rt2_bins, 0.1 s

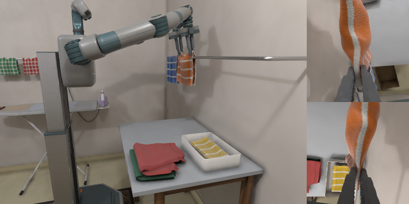R 772 -79 1407, 21 0 -98, 98 0 21, 10. L 770 121 1407, 21 0 -98, -98 -1 -21, 15. Base. Camera 219 -1282 1392, 23 94 -24, 97 -23 0

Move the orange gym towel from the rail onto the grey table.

0 128 128 128 128 128 128 238 128 128 128 128 128 128 232 128 128 128
